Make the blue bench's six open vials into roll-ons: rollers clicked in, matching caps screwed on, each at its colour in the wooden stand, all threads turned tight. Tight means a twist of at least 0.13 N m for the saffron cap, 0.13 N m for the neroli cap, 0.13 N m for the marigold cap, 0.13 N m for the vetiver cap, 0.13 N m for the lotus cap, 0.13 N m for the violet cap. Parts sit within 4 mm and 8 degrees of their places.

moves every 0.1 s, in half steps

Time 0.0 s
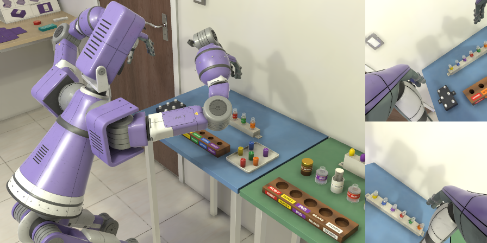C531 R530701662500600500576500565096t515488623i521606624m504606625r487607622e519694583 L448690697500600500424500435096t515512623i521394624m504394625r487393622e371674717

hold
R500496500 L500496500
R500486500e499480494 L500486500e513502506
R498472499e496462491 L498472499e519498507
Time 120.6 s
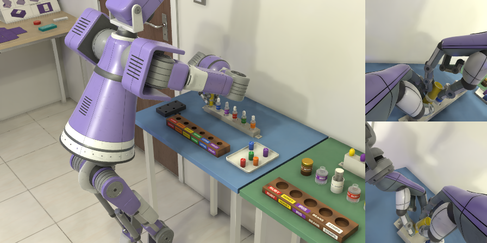C531 R520744715501600500564499577011t514534624i524559624m505562625r490542556e537691626 L520754717525553419404501471014t516466625i523438625m506437626r490457556e417705731

hold
Lt500488496m500507497
Rt502514495i498494498
Rt501507498i499497499m499495498
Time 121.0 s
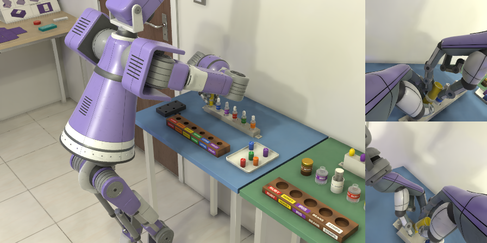C531 R520744715500600500565500576012t515534624i524560625m507562626r490543555e536691627 L520754717525553419404501471014t515466625i523438625m506438625r490457556e417705731

R497500500t499500500i500499500m499500500
Rt500499500i500501500m500501500
R498500499t500499500i500502500m500502500
R500500500500494500500t500498500i500502500m501502500
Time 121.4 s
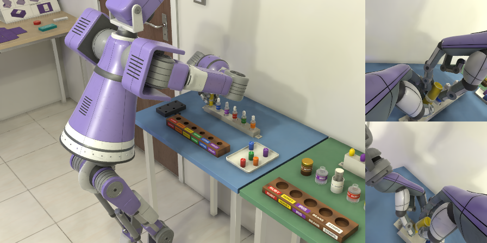C531 R520744715501600500564500577016t514532624i524562625m506564626r490543555e536691627 L520754717525553419404501471014t515467625i523438625m506438625r490457556e417705731

R501500498500484500500t500498500i500502500m500502500
R501500498500480500500i500502500
hold
hold
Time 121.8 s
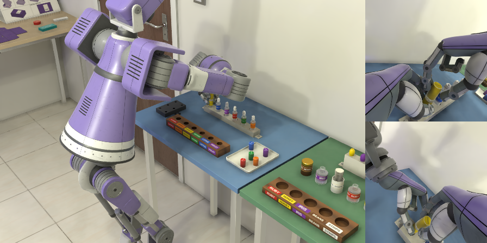C531 R520744715501600500556500583020t514530624i524564625m506566626r490543555e537690625 L520754717525553419404501471014t515467625i523438625m506438625r490457556e417705731

hold
R503500500t501504500i499501500m500493499r500497511
R506500499
hold
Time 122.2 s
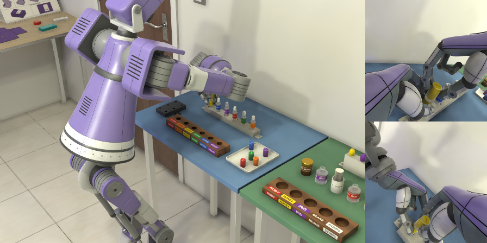C531 R521744715501600500556500583015t515533624i524566625m506560626r490540565e537690625 L520754717525553419404501471014t515467625i523439625m506438625r490457556e417705731

Rt501501500i500498500m500499499
Rt501508498i499495499m500497498r500500498
Rt501509497i499494499r500500497
Rt501511496i499494498m500495498
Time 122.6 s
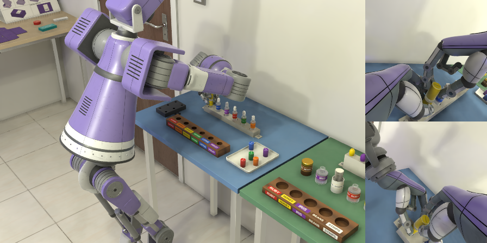C531 R521744715501600500556500583012t515535623i523565625m506559625r490540564e537690625 L520754717525553419404501471014t515467625i523439625m506438625r490457556e417705731

Rt501512496i499492498m500495498r500500497
Rt501513495i499491497m500494497r500500497
Rt501514495i499490497m499493497
Rt502518494i499488497m499492497r500500497 Lt501484495i499508497m499508497
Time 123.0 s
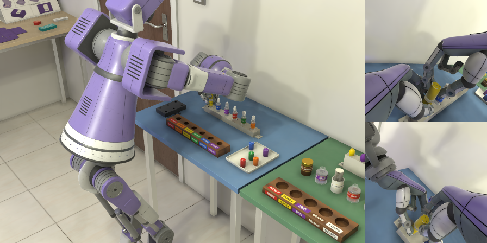C531 R521744715501600500556500583010t515536623i524564625m506557623r490540560e537690625 L520754717525553419404501471014t515467625i523439625m506438625r490457556e417705731

Rt502520492i498487496 Lt503474490i499513496m499513495r500501501
Rt502521492i497486496r500501497 Lt504467486i498516494m499516493
Rt502521491i497483494m500495498 Lt504467485
Rt502521491r500501498 Li497516493r500499499
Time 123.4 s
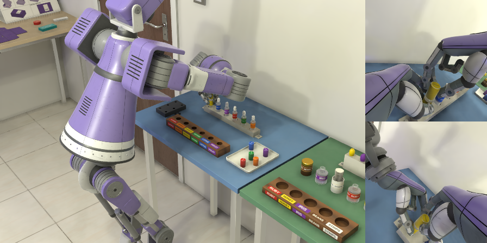C531 R521744715501600500556500583007t515538623i524565626m505554623r490541557e537690625 L520754717525553419404501471012t515466624i524440625m506438625r490458557e417705731

Rt503522491i497481494m500494498r500501499 Lm500516492
Rt503523490r500501499
Ri497481493m500493497r500502499
Rt503525489i497480493
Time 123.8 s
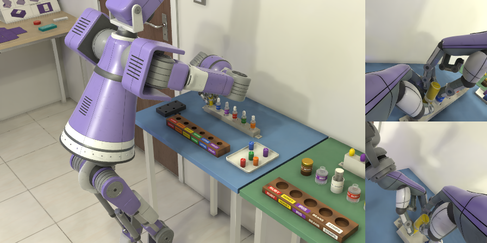C531 R521744715501600500556500583007t515537623i525565626m506553623r490543556e537690625 L520754717525553419404501471012t515466624i524440625m507438625r490457556e417705731

R501500498500504500500t503526489i497479493m500493497
R501500498500524500500t504527488
R498500499500544500500i496478492e480508528
R497500500500552500500t504523490i495480493m500499499
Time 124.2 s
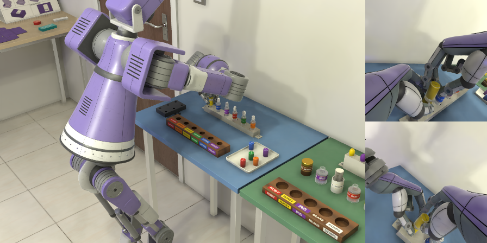C531 R520744715500600500572500569002t513540622i527565626m506550622r490543556e536691627 L520754717525553419404500471012t516465624i524439625m507438625r490457556e417705731

R498500499500550500500t505519492i495482494m500502501
R498502499500544500500t506515494i495483494m500503502
R498500499498540499500t506512495i496484494m501504502
R498500499498538499500t506511496i496485495
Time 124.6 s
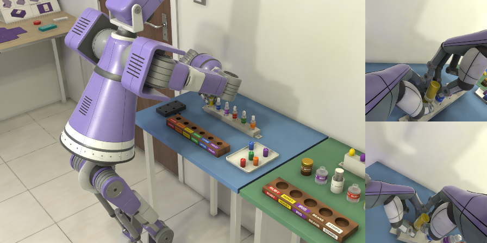C531 R520744715500600500590500544004t513540623i526566626m506552623r490543556e530694634 L520754716525553419404500471011t516465624i524439625m508438625r490457556e418705731

R498500499500538500500t506510497m501504502
R498500499500538500500t506512496i495483495m500503502e476502529
R497500500500536500500t506512496i496482494
R497500500500528500500t506510497i497485495
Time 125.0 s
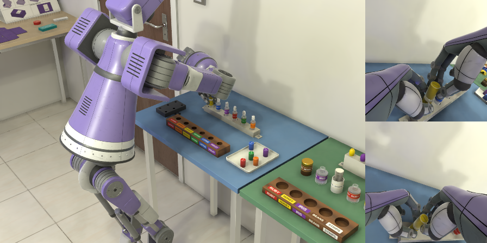C531 R520744715500600501598500519006t513538623i525564626m506554625r490543556e525695639 L520754717525553419404501471011t515465624i524440625m508437625r490457556e417705731

R499500502500518500500t507509497i497487496m500497498
R500500500500514500500t507511496i497486495m500496497
R498500499499512502500t508512495 Lt505469486m498518492
R497500500499512502500t508516494i497484494m500496498
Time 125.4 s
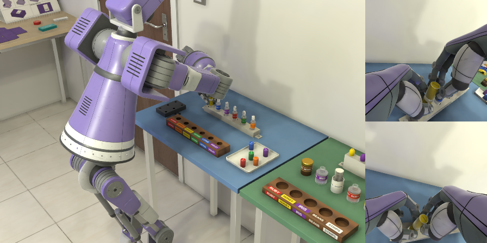C531 R520744715500600500600500509005t513538623i525564626m506551622r490543556e522696641 L519754717525553419404501471011t514465624i524440625m508437625r490457556e417705731

R497500500498514499500t508520492i496482493m500496498
R499500502498524499500t509523490i496480492m499495498e486490520
R497500500500532500500m499496498e486482527
R499500502500536500500t507520491i497481493e484478529
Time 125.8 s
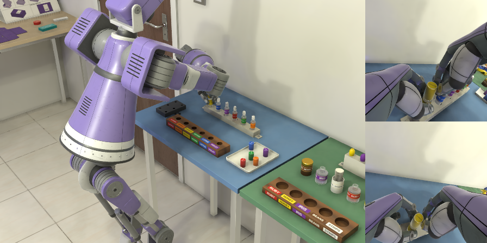C531 R519745714500600500600500491000t517549619i522556623m505549621r490543556e520694645 L519754717525553419404501471011t515465624i524441624m508438625r490457556e417705731

R497498503500536500500t501515493i499491497e480478530
R497498503500538500500t500510496i499492498e477478531 Lt506468485i497513495m497518491
R497498503500538500500t498489505i501505502m501507504r500497510e477478528
R497500503500538500500t499495502i500501500m501503502r500497509e476478527
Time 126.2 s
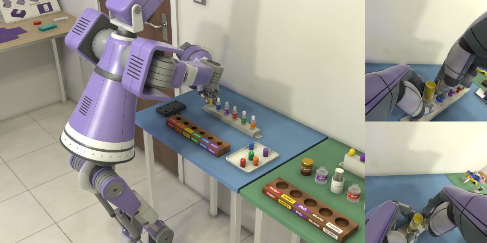C531 R519744715500600499594500465000t517548621i523559625m505550623r490541560e516690651 L520754717525553419404501471010t516465624i523441624m505439625r490457556e417705731

R497500503500538500500t500502500i500497499m501500501r500499504e474478528 Lm500516492
R499500502501538498500t499500500i500496499m500501500r500500497e473478527
R500500503501534498500t499498501i500498500m500500501r500500497 Lt503469486i499515495
R500498503500522500500t499496502i500499500m500501501r500500497
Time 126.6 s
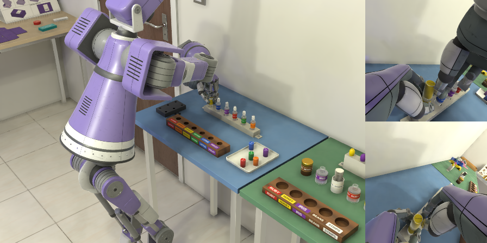C531 R519744715500600500582500442000t517547621i523558625m506550623r490541560e510686657 L520754717525553419404501471010t517464624i524441625m505438625r490457556e417705731

Rt499495502i500501500m500502501r500501498
Rt499493502m500505501r500501499
Rt499493502r500500501
Rt498490503i500499501m501506502r500499506e506494499 Lt502469486i496512495
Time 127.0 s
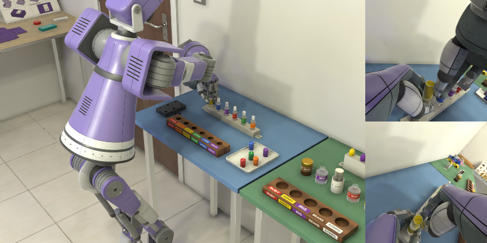C531 R519744715500600500581500441000t515543622i523559625m506555624r490541560e509686657 L520754717525553419404501471009t517464624i525442624m505438624r490457556e417705731

R500494500t499490503
R500490500500500500500t500491502r500499505
R500490500t500496501
Rt501500500
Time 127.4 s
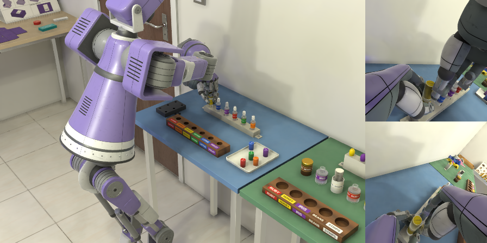C531 R519743715500600500581500441008t515534625i524558626m507557625r490540566e510685658 L520754717525553419404501471009t517464624i523442625m505439624r490457556e417705731

Rt500502500 Lt501469486i498513494
L500500500500500500500
R500492500
R500482500 Lt500474489i499510496m501514495
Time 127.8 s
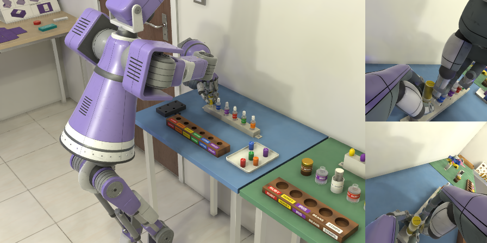C531 R519742715500600500581500441006t515536625i523558626m507557625r490540566e510684658 L520754717525553419404501471009t517465624i523442624m505439624r490457556e417705731

R500476500e510480500 Lt499478492i499508497m501511496
R500478500e512476502 Lt498478491
R500484500e507482501
R501494498
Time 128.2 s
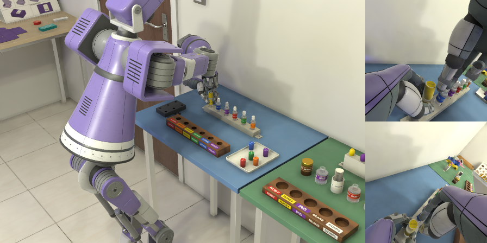C531 R518738715500600500581500441006t515536625i523558626m507557625r490540566e512681658 L520754717525553419404501471010t515465624i523442624m506438625r490457556e417705731

Lt499477491m499512495
hold
R500500500 Lt499480493i499507498m500511496
Rt500494500i500505500m500506500 Lt500491497i500503499m501505498
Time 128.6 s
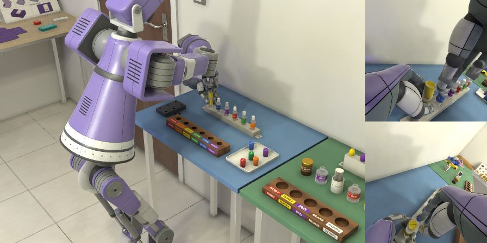C531 R519738715500600500581500441006t515536625i523558626m507557625r490540566e512680658 L520754717525553419404501471011t515465624i524442625m506438625r490457556e417705731

Rt500489500i500510500m500511500 Lt500501500i500500499m501500500
Lt500501500i500499500m500499500
Ri500506500 Lt500501500i499498500m500498500
Lt500501500i500498500m500498500
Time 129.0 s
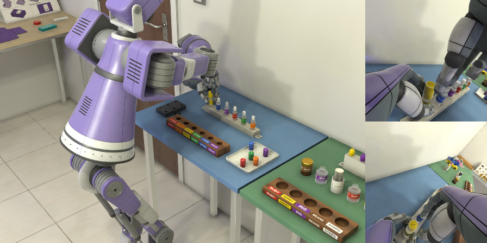C531 R519738715500600500581500441027t515526625i523568626m507568625r490540566e512680658 L520754717525553419404501471015t516468625i523440625m506436625r490457556e417705731

Lt500503500i500496500m500496500
Lt500511499i500490500m500491500r500502504
Lt500510500i500491501m500493500r500503506
Lt500507500m500497500r500502507
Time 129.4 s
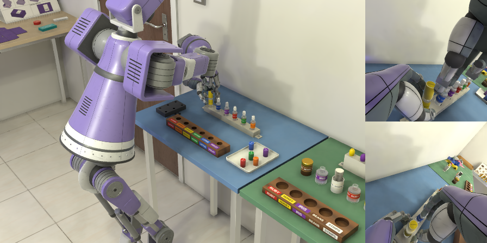C531 R519738715500600500581500441027t515526625i523568626m507568625r490540566e512680658 L520754717525553419404501471033t515477624i524430625m506428625r490459560e417705731

Lr500501506
Li500499500
Lr500500503
hold
Lr500500501
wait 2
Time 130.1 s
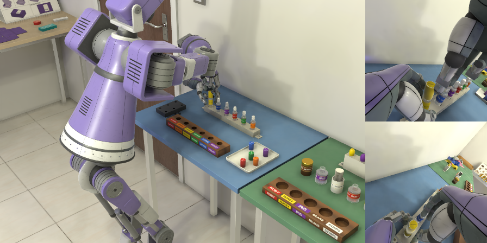C531 R519738715500600500581500441027t515526625i523568626m507568625r490540566e512680658 L520754717525553419404501471034t515478625i524429625m506429625r490459566e417705731

R502492501 L496494507
R503484503 L495490516
R506480502 L493484525
R504482501e507484501 L491482526499500502500
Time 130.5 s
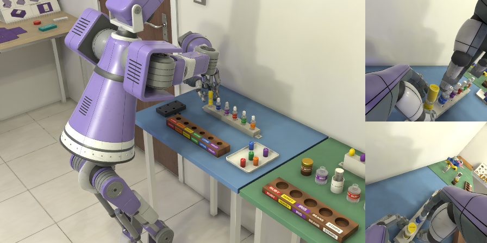C531 R519735716500600500581500441027t515526625i523568626m507568625r490540566e512679658 L519752721525553419404501471034t515478625i524429625m506429625r490459566e417704732

Re506486499 L493482525
R502496501 L493488518
L497494510
hold
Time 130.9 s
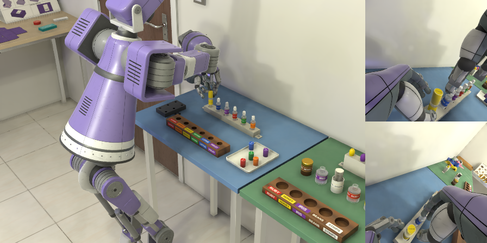C531 R520734716500600500581500441027t515526625i523568626m507568625r490540566e513677658 L517749724525553419404500471034t515478625i524429625m506429625r490459566e416702733

hold
hold
R500500500500490500500t500499500i500501500m500501500
R499502502500476500500
R500502503500462500500
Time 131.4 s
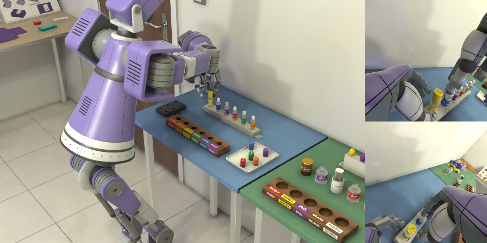C531 R520734716500600500585500447029t515525625i524569626m507569625r490540566e514677657 L517749724525553419404500471034t515478625i524429625m506429625r490459566e416702733

R500502503500452500500
R502502504502436501500
R502504504502426501500e554484459
R502504501500416500500
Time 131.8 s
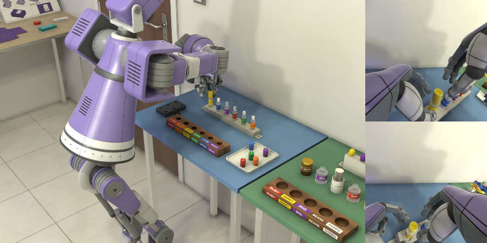C531 R520735717500600500599500488029t515525625i524569626m507569625r490540566e523676651 L517749724525553419404500471034t515478625i524429625m506429625r490459566e416702733

R500504503500414500500
R500504503500412500500e556480445
R500504503500410500500
R500502503500410500500e549478440
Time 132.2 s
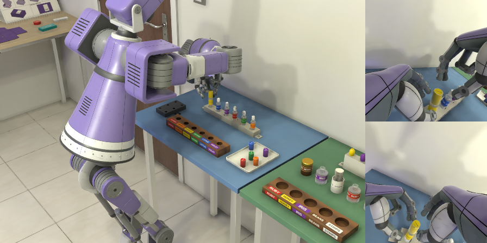C531 R520735717501600500587499549029t515525625i524569626m507569625r490540566e534672640 L517749724525553419404500471034t515478625i524429625m506429625r490459566e416702733

R500504503499412502500
R502502504500416503500e535482448
R502504504502424501500
R503502505502434501500
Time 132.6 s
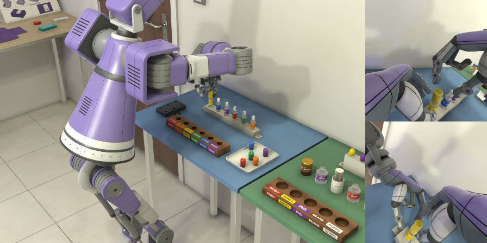C531 R520736718500600500544500590029t515525625i524569626m507569625r490540566e541669630 L517749724525553419404500471034t515478625i524429625m506429625r490459566e416702733

R502504504502446501500
R503502503500460500500
R502504501500474500500e503488497
R502512501500486500500
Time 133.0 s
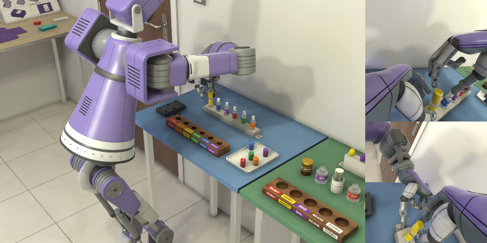C531 R520737718500600500515500599029t515525625i524569626m507569625r490540566e543667627 L517749724525553419404500471034t515478625i524429625m506429625r490459566e416702733

R499522502
R500532500
R502530501
R500524500
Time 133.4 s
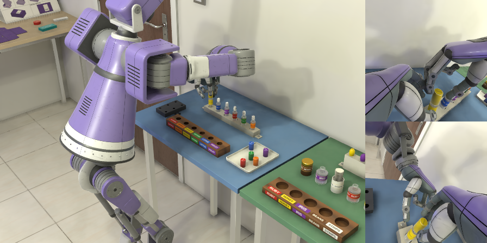C531 R520742718500600500513500599029t515525625i524569626m507569625r490540566e542670627 L517749724525553419404500471034t515478625i524429625m506429625r490459566e416702733

R498516499
R498510499
hold
Rm499502501
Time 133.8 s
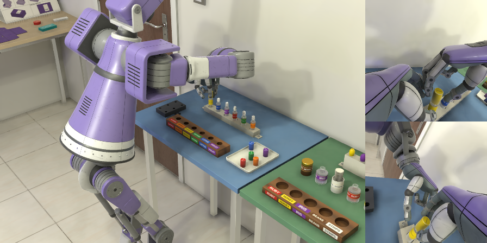C531 R520744719500600501513499599029t515525625i524569626m506568625r490540566e542671627 L517750724525553419404500471034t515478625i523428625m506429625r490459566e416702733

Li501500500
Rt500505500i500496500m500499501
R501506496t500507500i500494500m500493501
R499508494496500502500i500494500m500496501
R499508494t500506500i500493500m500495500 Li501501500
Rt500503499i500498499m500499499
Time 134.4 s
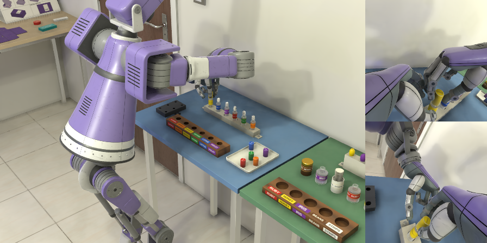C531 R520744718500600500512500599017t515531625i524563626m506563626r490540566e542671627 L518749724525553419404500471035t515478625i524428625m506429625r490459566e416702733

Rt501507498i500497499m500497499r500500499
R501504498500502500500t501511496i499496498m500495498r500500497
Rt501511496i499494498
Rt501510497m500494498r500500497 Li501502500
